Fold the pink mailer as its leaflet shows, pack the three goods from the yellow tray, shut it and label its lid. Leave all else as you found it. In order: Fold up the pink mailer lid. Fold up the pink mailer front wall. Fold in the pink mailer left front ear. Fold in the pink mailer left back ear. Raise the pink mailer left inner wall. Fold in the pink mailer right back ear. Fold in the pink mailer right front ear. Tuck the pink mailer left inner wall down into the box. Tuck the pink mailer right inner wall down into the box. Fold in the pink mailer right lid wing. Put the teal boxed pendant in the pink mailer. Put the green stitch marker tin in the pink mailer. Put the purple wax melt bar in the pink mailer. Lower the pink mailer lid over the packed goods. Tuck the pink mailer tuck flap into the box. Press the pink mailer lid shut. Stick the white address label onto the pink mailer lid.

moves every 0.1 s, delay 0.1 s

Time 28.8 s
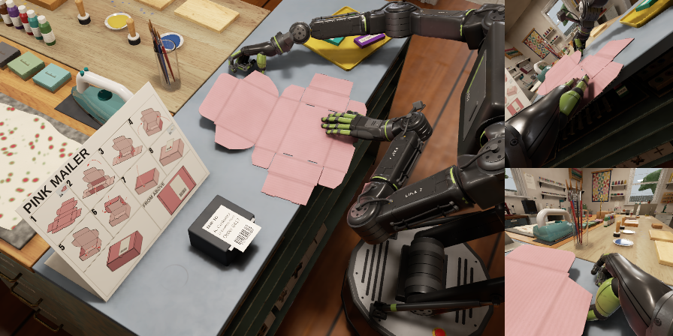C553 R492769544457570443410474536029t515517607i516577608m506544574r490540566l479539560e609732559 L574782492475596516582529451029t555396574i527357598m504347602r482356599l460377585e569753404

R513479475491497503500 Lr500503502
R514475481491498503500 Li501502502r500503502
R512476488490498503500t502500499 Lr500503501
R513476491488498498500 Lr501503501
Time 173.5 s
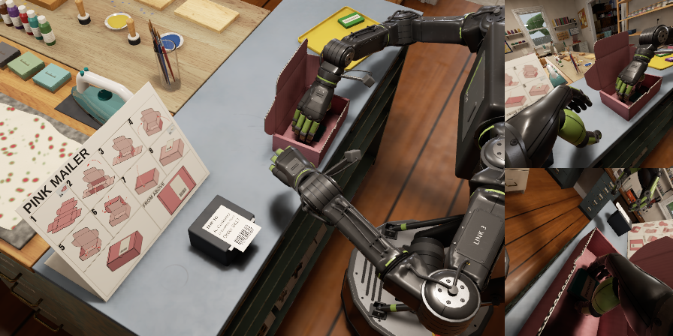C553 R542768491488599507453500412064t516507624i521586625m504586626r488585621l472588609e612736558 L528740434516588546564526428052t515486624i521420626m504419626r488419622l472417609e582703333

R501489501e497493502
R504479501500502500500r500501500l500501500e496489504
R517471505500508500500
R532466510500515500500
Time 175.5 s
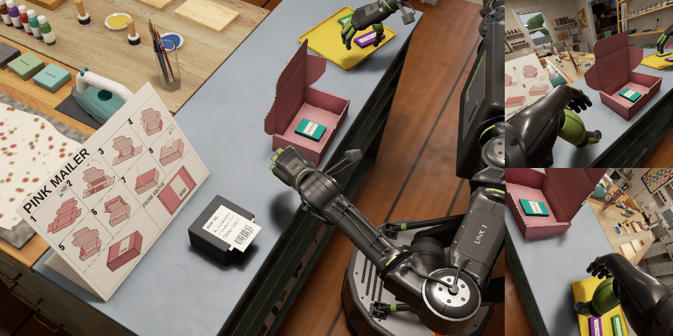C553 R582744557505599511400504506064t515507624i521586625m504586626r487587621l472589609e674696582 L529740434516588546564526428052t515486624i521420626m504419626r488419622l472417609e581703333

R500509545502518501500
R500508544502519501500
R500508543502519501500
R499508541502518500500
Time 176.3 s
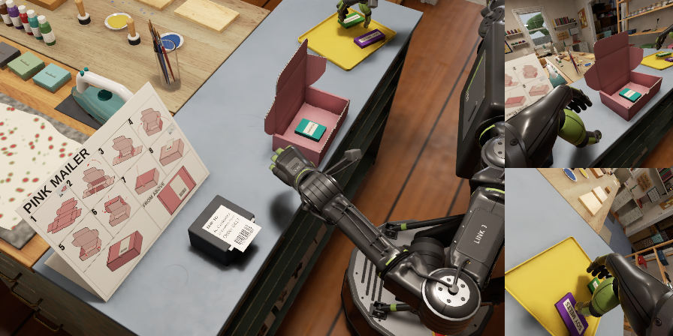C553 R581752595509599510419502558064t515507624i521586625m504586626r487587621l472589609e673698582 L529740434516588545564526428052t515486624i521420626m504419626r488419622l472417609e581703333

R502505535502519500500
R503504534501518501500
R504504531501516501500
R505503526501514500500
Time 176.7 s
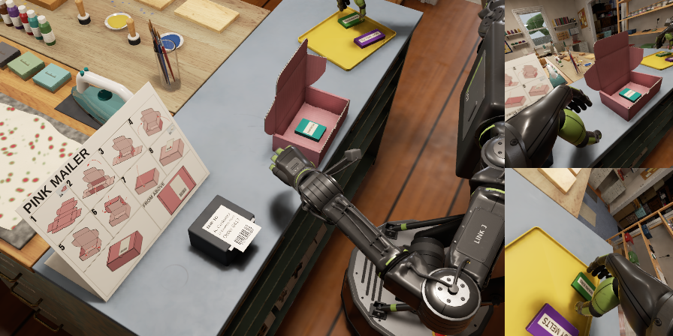C553 R582755610511599508438501578064t515507624i521586625m504586626r487587621l472589609e669703583 L529740434516588545564526428052t515486624i521420626m504419626r488419622l472417609e581703333

R504501517501510500500
R503500509501506500500
R502499503
hold
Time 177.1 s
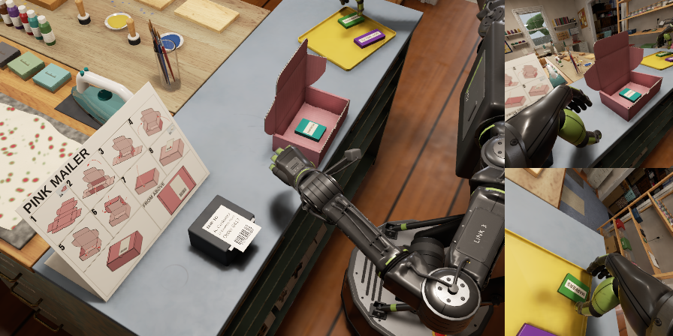C553 R584756617512599507449501586064t515507624i521586625m504586626r487587621l472589609e667705583 L529740434516588545564526428052t515486624i521420626m504419626r488419622l472417609e581703333

hold
hold
hold
R500499498
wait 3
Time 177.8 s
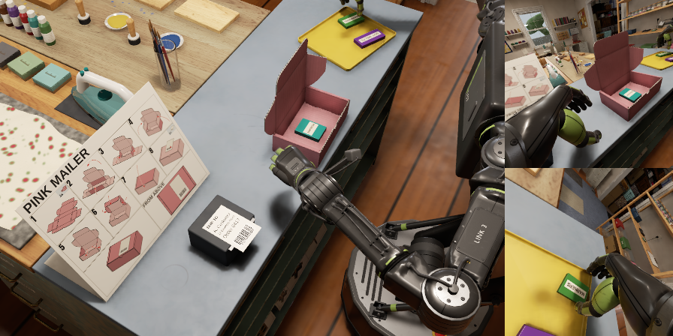C553 R584756617512599507449500586064t515507624i521586625m504586626r487587621l472589609e667705583 L529740434516588545564526428052t515486624i521420626m504419626r488419622l472417609e581703333

R501508499
R500518499
R500522500
R501520500
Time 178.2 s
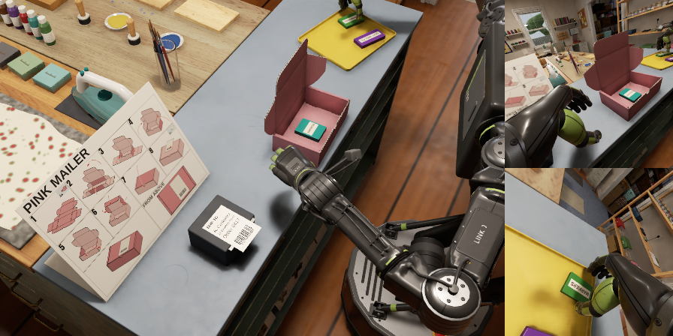C553 R583762617513599507449500586064t515507624i521586625m504586626r487587621l472589609e666707583 L529740434516588545564526428052t515486624i521420626m504419626r488419622l472417609e581703333

R501516499
R501510499
R501504499
hold
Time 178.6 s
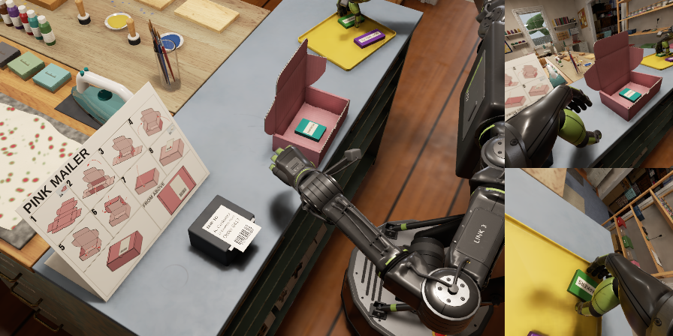C553 R583768617512599507449500586064t515507624i521586625m504586626r487587621l472589609e666709583 L529740434516588545564526428052t515486624i521420626m504419626r488419622l472417609e581703333

hold
Rt500512500i500488500m500488500r500488500l500490500
hold
Rt500511500i500488500m500489500r500489500l500491499
Rt500499500i500499500m500499500r500495500
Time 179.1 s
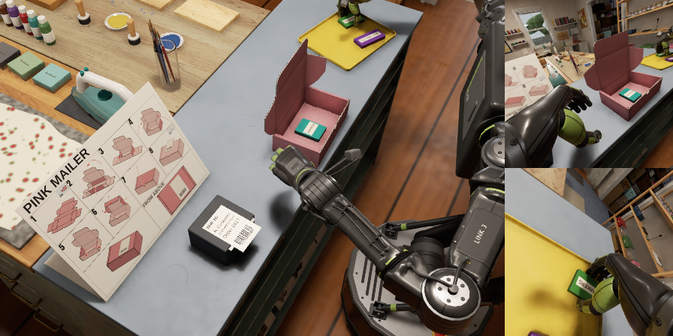C553 R583768617512599507449500586048t515515625i521578626m504578626r487578621l472580610e666709583 L529740434516588545564526428052t515486624i521420626m504419626r488419622l472417609e581703333

Rt501507499i500497499m500498499r500496500l500495500
Rt501516497i500493498m500496498
Rt502523496i500490498m500494498
Rt501521496
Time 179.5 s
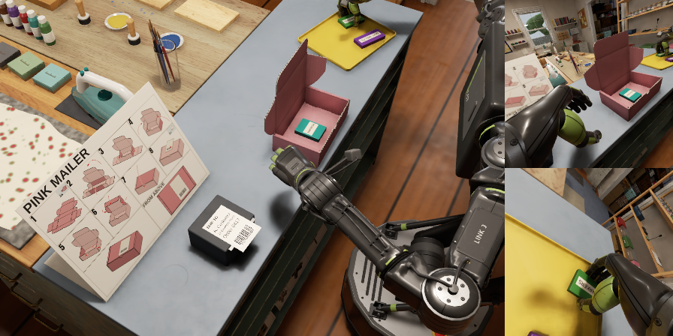C553 R583768617512599507449500586046t515515624i521576625m504577626r487573621l472575609e666709583 L529740434516588545564526428052t515486624i521420626m504419626r488419622l472417609e581703333

Rt501522495i500487498m500492498r500496500l500497500
hold
R501496499t500521496
R501493499i499487498
R501487500
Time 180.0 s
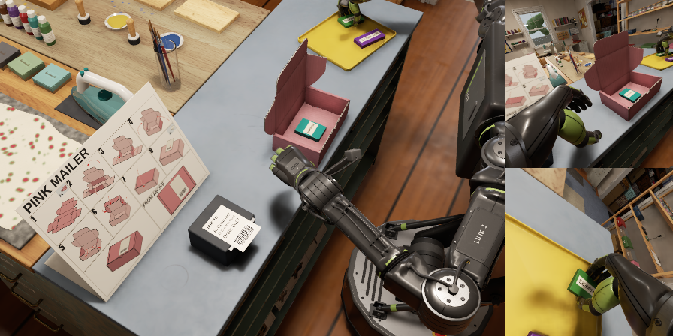C553 R583767617513599507449500586045t516516624i521576625m504576625r487572622l472571609e666708583 L529740434516588545564526428052t515486624i521420626m504419626r488419622l472417609e581703333

R501480499
R499480492500496500500
R496486481500489500500
R495491472500483500500
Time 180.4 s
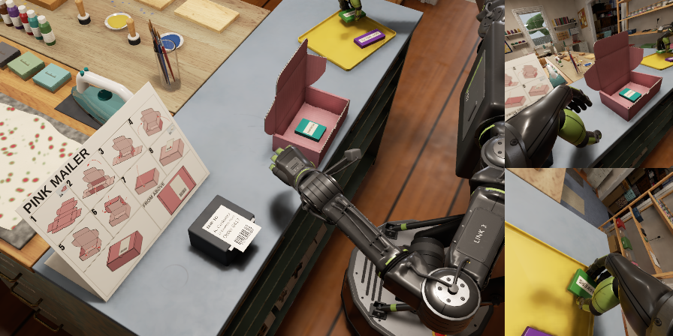C553 R583761616512599507447500585045t516516624i521576625m504576625r487572622l472571609e667706583 L529740434516588545564526428052t515486624i521420626m504419626r488419622l472417609e581703333

R495492467500481500500
R496491465499481500500
R496491463499482500500
R497491461499482500500t499522496r501496499
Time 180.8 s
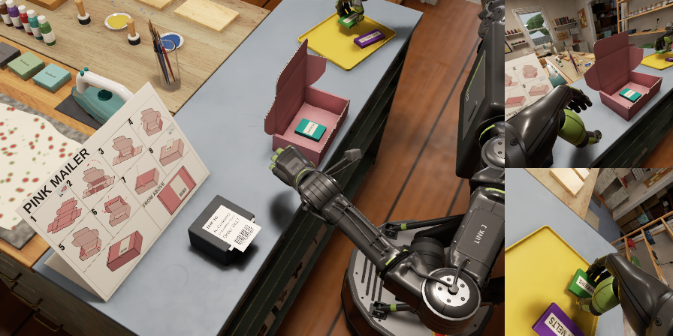C553 R581757603510599511426500567045t516516624i521576625m504576625r487572622l472571609e671702583 L529740434516588545564526428052t515486624i521420626m504419626r488419622l472417609e581703333

R498491460499482500500
R499490458499482500500
R500489456499481500500
R501488454499481500500
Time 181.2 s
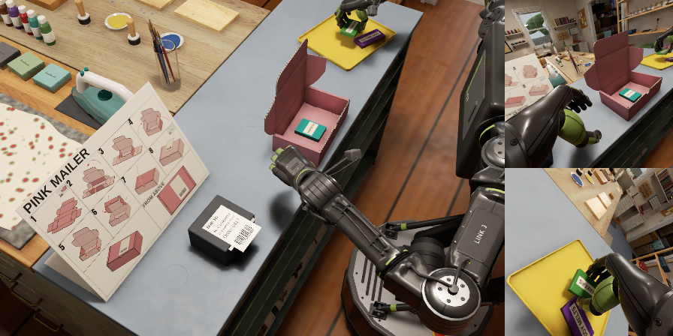C553 R579753583507599513409501541045t515516624i521575625m504576625r488572622l472571609e673698582 L529740434516588545564526428052t515486624i521420626m504419626r488419622l472417609e581703333

R501489453499482500500
R501489451499482499500
R501489450499482499500
R500489451499482500500
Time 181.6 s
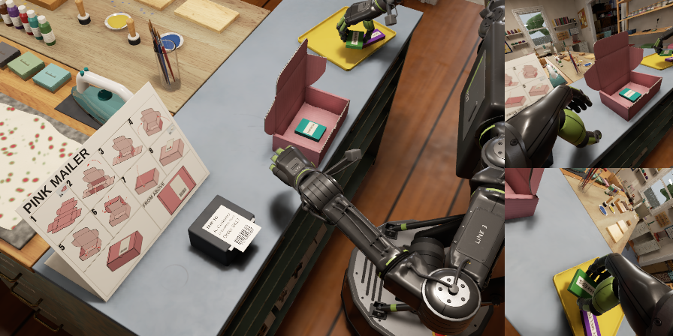C553 R579749564504599514402501518045t515516624i521575625m504576625r488572622l472571609e672699582 L529740434516588545564526428052t515486624i521420626m504419626r488419622l472417609e581703333

R499490451499481500500e481515502
R498490451499481500500
R497491452499482500500
R495493453499482500500
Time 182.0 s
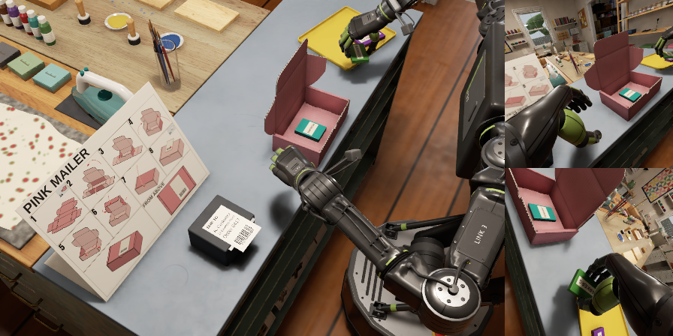C553 R578745540499599514401501486045t515516624i521575625m504576625r488572622l472571609e660709583 L529740434516588545564526428052t515486624i521420626m504419626r488419622l472417609e581703333

R492493455500482500500
R490495457500482500500
R487498458499481501500
R484500461499481501500t498522495i500489498
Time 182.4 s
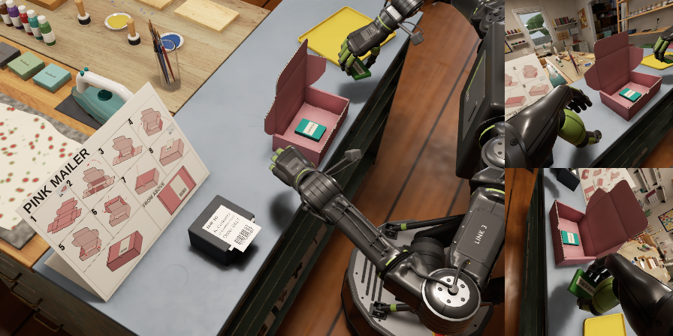C553 R573743521496599513409501459045t515516624i521575625m504576625r488572622l472571609e641720580 L529740434516588545564526428052t515486624i521420626m504419626r488419622l472417609e581703333

R481502464499482500500
R478504466499482500500
R475506468500481501500
R471509471500481501500
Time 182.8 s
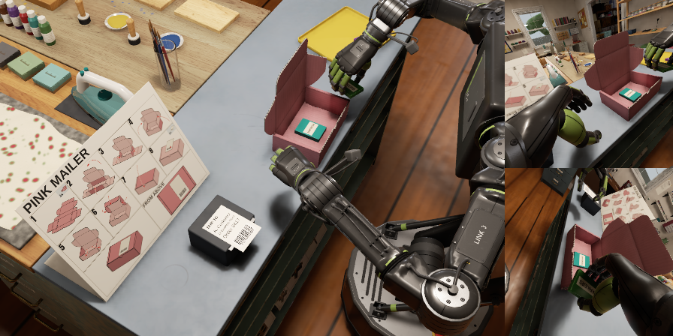C553 R564744505492599511424501435045t514516624i521575625m504576625r488572622l472571609e624726572 L528740434516588545564526428052t515486624i521420626m504419626r488419622l472417609e581703333

R468511474499482501500
R467513477499483501500
R467514481500484501500
R473511486500488500500t500522496m501493499
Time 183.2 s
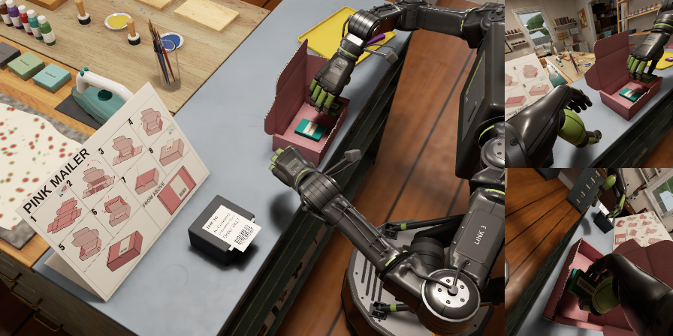C553 R551749495490599508442501419045t514516624i521575625m504576625r488572622l472571609e614729564 L528740434516588545564526428052t515486624i521420626m504419626r488419622l472417609e582703333

R484506492499493501500
R494503497499496501500
R499501500
hold
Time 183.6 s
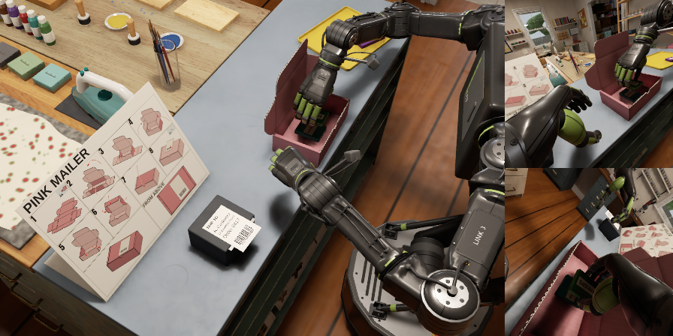C553 R542753490488599506453500412045t514516624i521575625m505576626r488572622l472571609e608730559 L528740434516588546564526428052t515486624i521420626m504419626r488419622l472417609e582703333

hold
hold
Rt501522496m500493498
hold
R502499503
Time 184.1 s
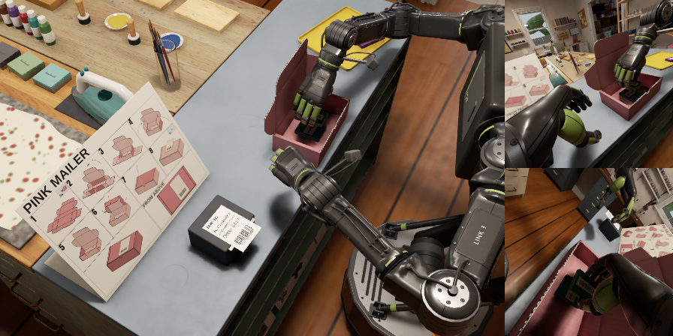C553 R542753490488599506453500412045t514516624i521575625m504576626r488572622l472571609e608730559 L528740434516588546564526428052t515486624i521420626m504419626r488419622l472417609e582703333

hold
hold
hold
R502508501
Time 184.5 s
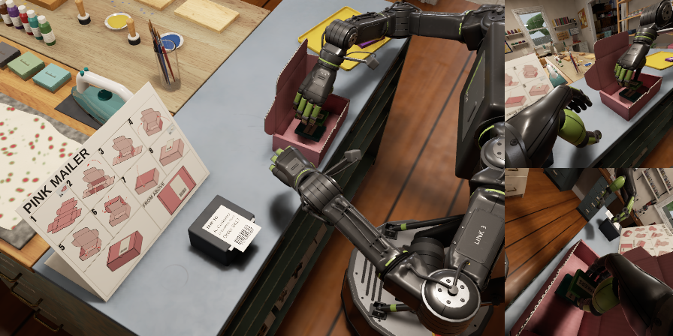C553 R542753491488599506453500412045t514516624i521575625m504576626r488572622l472571609e608730559 L529740434516588546564526428052t515486624i521420626m504419626r488419622l472417609e582703333

R502517501
R502521502
R502520501
R502516500
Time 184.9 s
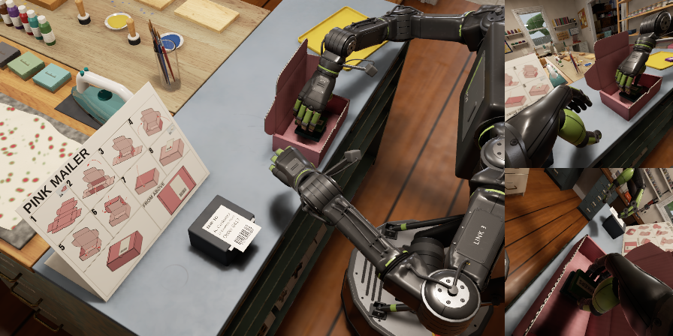C553 R542760491488599506453500412045t514516624i521575625m504576626r488572622l472571609e610733559 L528740434516588546564526428052t515486624i521420626m504419626r488419622l472417609e582703333

R501511500t501517498i500492499m500495499r500496499
R501504501t500506500i500497500m500498500r500499500
Rt500499500i500501500m500501500r500501500l500501500
Rt499497500i500503500m500503500r500504500l500504500
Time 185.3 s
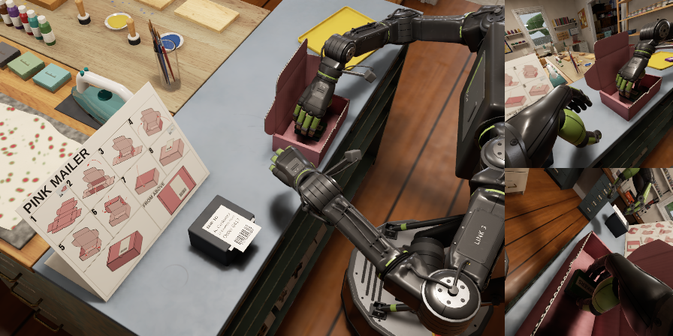C553 R542764491488599506453500412047t515514625i521576626m504576626r488572621l472571609e612735559 L529740434516588546564526428052t515486624i521420626m504419626r488419622l472417609e582703333

Rt499495500i500505500m500505500r500506500l500506500
Rt500494500i500508500m500508500r500513500l500514500
Rt500497500i500505500m500505500r500511500
Rr500506500
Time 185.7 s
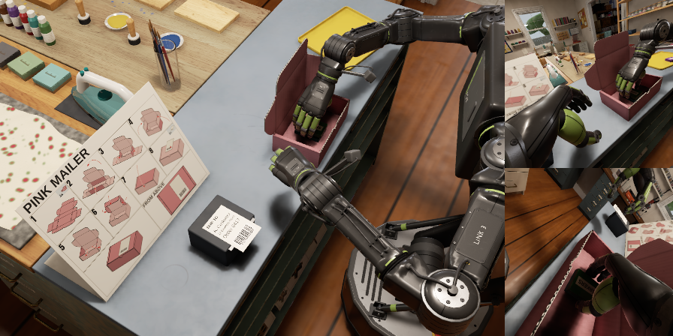C553 R542765491488599506453500412060t514509625i521584625m504584626r488583621l472584610e612735559 L528740434516588546564526428052t515486624i521420626m504419626r488419622l472417609e582703333

R501497500t501501500m500500499
R501489500
R504480501500502500500
R518473507500509500500e506487513
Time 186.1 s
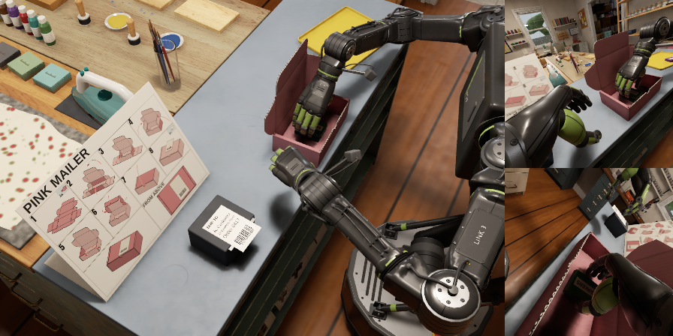C553 R543760491488599507452500412059t515510625i521584625m504584625r488584621l472586609e611734559 L528740434516588546564526428052t515486624i521420626m504419626r488419622l472417609e582703333

R534471514500515500500
R540472519500518499500
R539475523500519499500
R536478528500520498500
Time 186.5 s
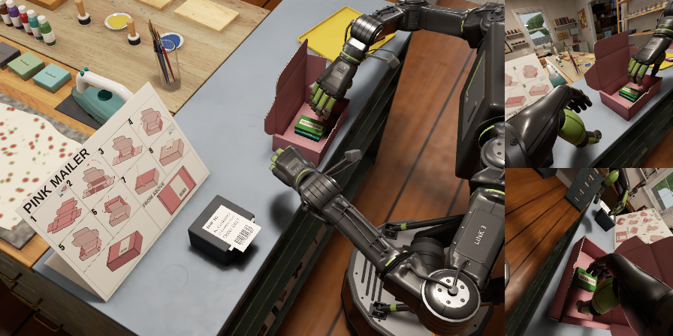C553 R558749498491599509432500427059t515510625i521584625m504584625r488584621l472586609e621728569 L529740434516588546564526428052t515486624i521420626m504419626r488419622l472417609e582703333

R533482532500520497500
R530486536500519497500
R527489539500519497500
R524493542500519498500
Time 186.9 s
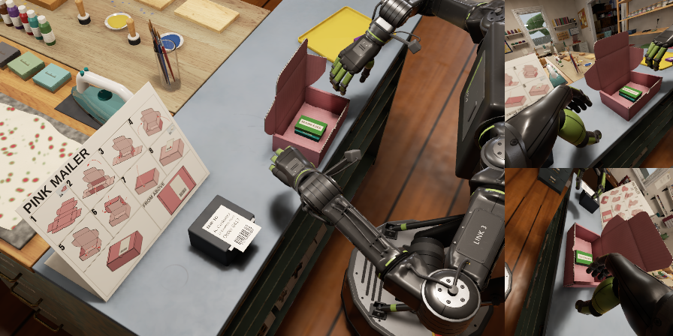C553 R572743513497599510413503450059t515510625i521584625m504584625r488584621l472586609e637721578 L528740434516588546564526428052t515486624i521420626m504419626r488419622l472417609e582703333

R521496544501519498500
R518499544501519498500
R515502544500519499500
R513505544501518499500
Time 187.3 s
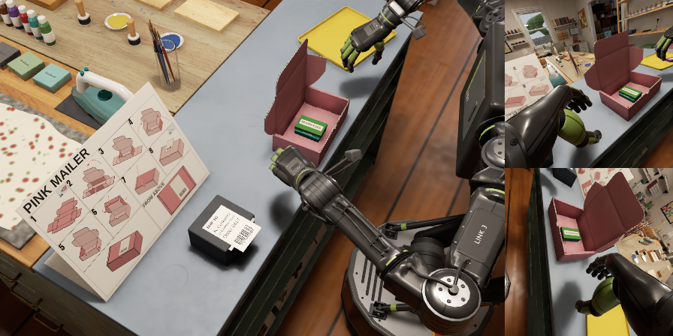C553 R579742530502599511404505474059t515510625i521584625m504584625r488584621l472586609e653713582 L529740434516588546564526428052t515486624i521420626m504419626r488419622l472417609e582703333

R512506543501519499500
R510507542501519500500
R509508540502519501500
R508509538502519501500
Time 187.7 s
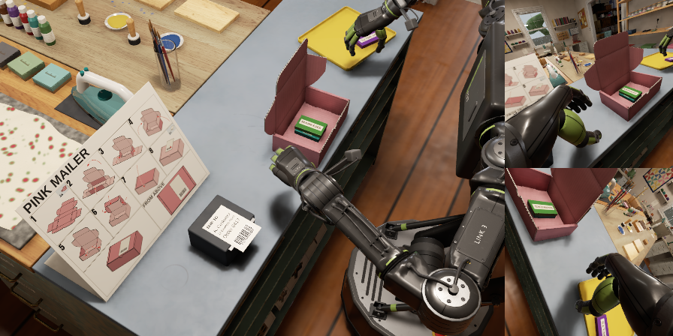C553 R584746551505599511400505506059t515510625i521584625m504584625r488584621l472586609e673698582 L529740434516588546564526428052t515486624i521420626m504419626r488419622l472417609e581703333

R507509536502519501500
R507508535502519501500
R508508533502519501500
R508508531502519501500
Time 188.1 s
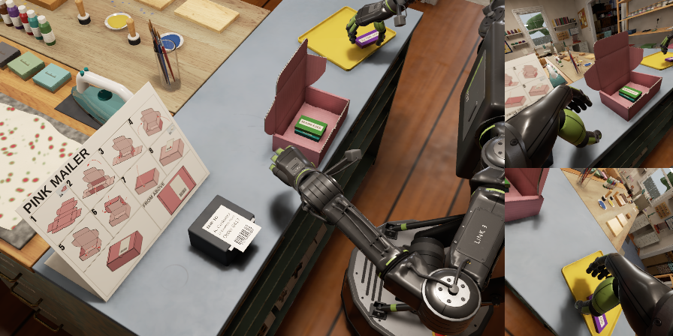C553 R588750567507599511406503535059t515510625i521584625m504584625r488584621l472586609e678691581 L529740434516588545564526428052t515486624i521420626m504419626r488419622l472417609e581703333

R508508530502519501500
R508506529502519501500
R509506528501518501500
R509506527501518500500
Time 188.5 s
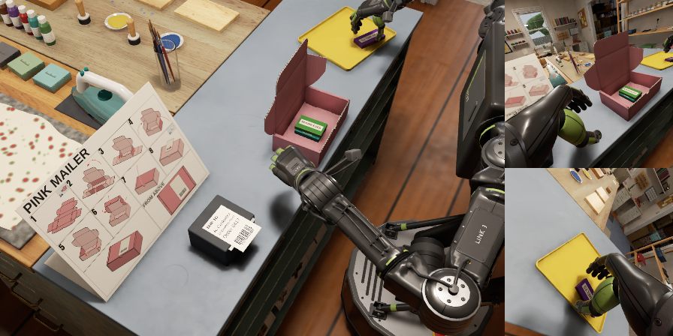C553 R591753580509599510420501560059t515510625i521584625m504584625r488584621l472586609e680689580 L529740434516588545564526428052t515486624i521420626m504419626r488419622l472417609e581703333

R510504526502519500500
R509503522501518500500
R508502519501515500500
R506502513501510500500
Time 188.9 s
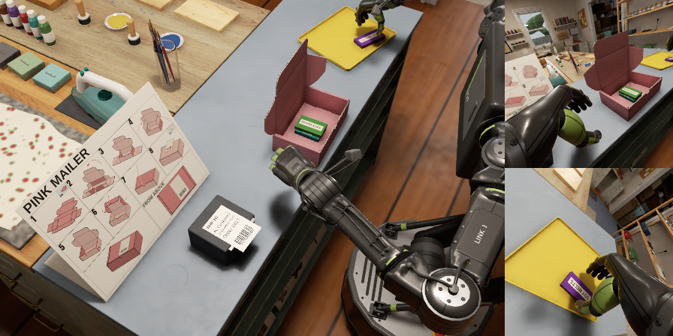C553 R595755590511599508438500579059t515510625i521584625m504584625r488584621l472586609e679690580 L529740434516588545564526428052t515486624i521420626m504419626r488419622l472417609e581703333

R504501507500505500500
R502499502500502500500
R501499500
hold
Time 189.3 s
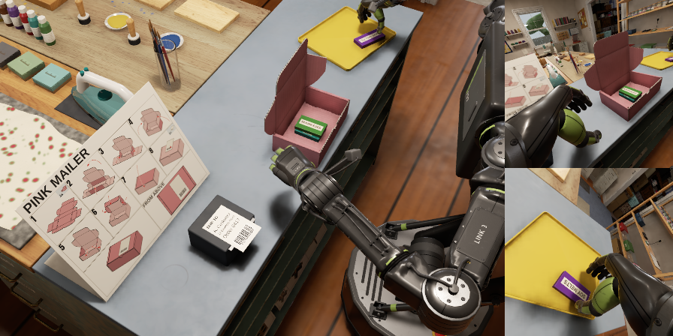C553 R596756592512599508442500582059t515510625i521584625m504584625r488584621l472586609e679690580 L529740434516588545564526428052t515486624i521420626m504419626r488419622l472417609e581703333

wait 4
R500499498
hold
hold
hold
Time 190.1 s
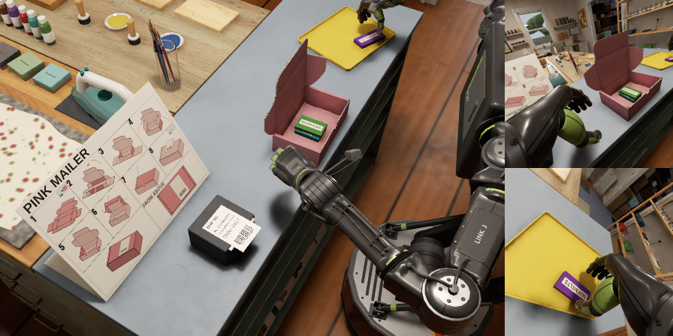C553 R596756592512599508442500582059t515510625i521584625m504584625r488584621l472586609e679690581 L529740434516588545564526428052t515486624i521420626m504419626r488419622l472417609e581703333

R500508499500503500500
R499518499500505500500
R499522499
R500521499500502500500
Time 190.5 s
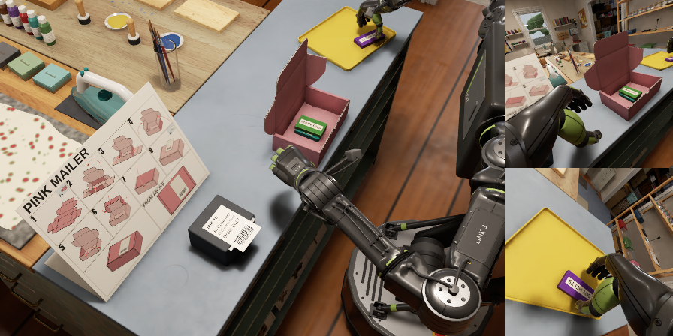C553 R595761592512599507446501584059t515510625i521584625m504584625r488584621l472586609e677693581 L529740434516588545564526428052t515486624i521420626m504419626r488419622l472417609e581703333

R501516499
R501510499
R500504500
hold
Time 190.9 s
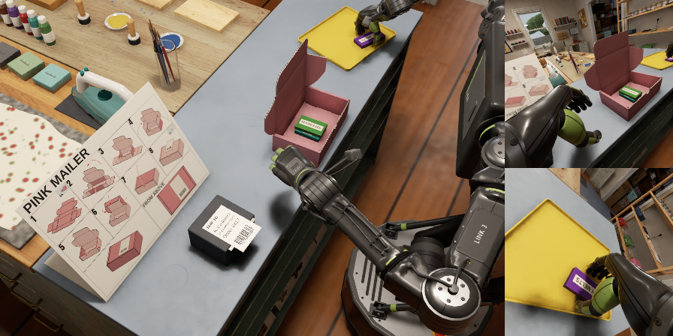C553 R595768592512599507447501585059t515510625i521584625m504584625r488584621l472586609e675697582 L529740434516588545564526428052t515486624i521420626m504419626r488419622l472417609e581703333

R501499499
R501499499t500506500i500494500m500494500r500494500l501495500
Rt500512500i500488500m500488500r500488500l501489500
Ri500488500m500488500r500488500l500489500
Rt500501500i500499500m499500500r500494500l500494500
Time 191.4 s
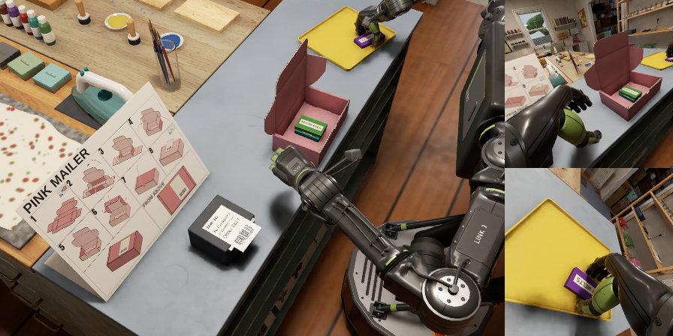C553 R595768592512599507447501585044t515517625i521576626m504576625r488576622l473578610e675697582 L529740434516588545564526428052t515486624i521420626m504419626r488419622l472417609e581703333

Rt500508498i500497499m500500499r500497500l500497500
Rt501517497i500493499m500498499
Rt501521495i499489498m500495499r500497499
Rt501519496m500495499r500496499
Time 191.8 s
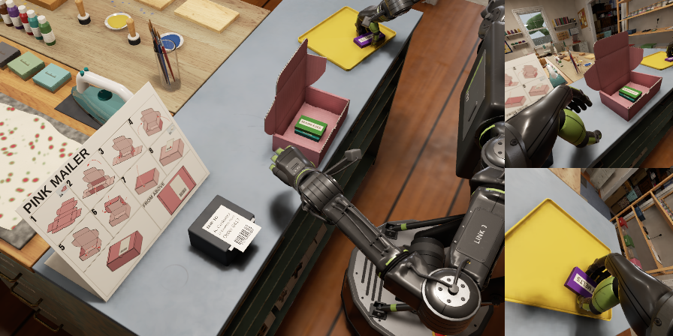C553 R595768592513599507447501585041t516519624i521575625m504576625r488573622l473574609e675697582 L529740434516588545564526428052t515486624i521420626m504419626r488419622l472417609e581703333

R501497500t501520495i499486497m500492498l500497500
R501494500
R500490499
R500484499
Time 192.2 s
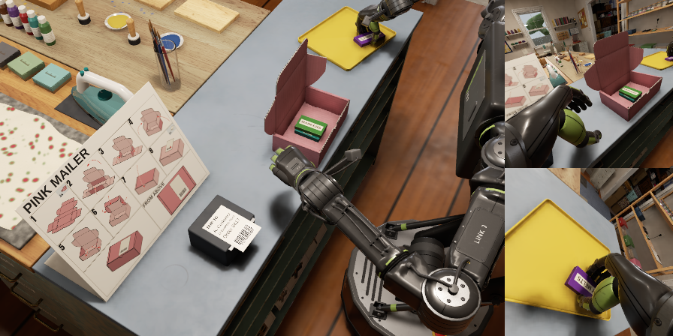C553 R595767592513599507447501585040t516520624i521575625m504575625r487570621l473572609e675696582 L529740434516588545564526428052t515486624i521420626m504419626r488419622l472417609e581703333

R500480498501499501500
R497483491500492500500
R493489484500485500500
R491491479500482500500
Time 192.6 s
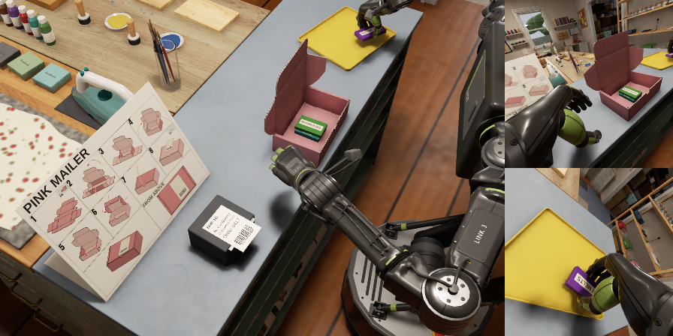C553 R594760589512599508440500580040t516520624i521575625m504575625r487570621l473571610e677693581 L529740434516588545564526428052t515486624i521420626m504419626r488419622l472417609e581703333

R491491478499482500500t499520495
R492491476499482500500
R492492475499482500500
R493491474499482500500
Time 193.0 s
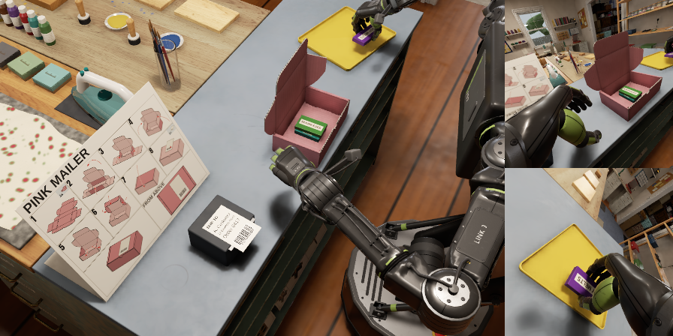C553 R590757581509599511423501563040t515520624i521575625m504575625r487570621l473571610e678692581 L529740434516588545564526428052t515486624i521420626m504419626r488419622l472417609e581703333

R493490472499482500500
R493490470500482500500
R493491469499482500500
R493490468499482500500
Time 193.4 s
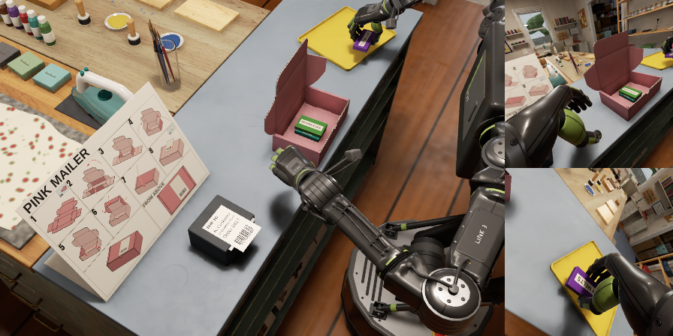C553 R586753567506599513407501536040t515520624i521575625m504575625r487570621l473571610e677693581 L529740434516588545564526428052t515486624i521420626m504419626r488419622l472417609e581703333

R493489466499482500500
R493488465499482500500
R493488464499482500500
R492489463499482500500
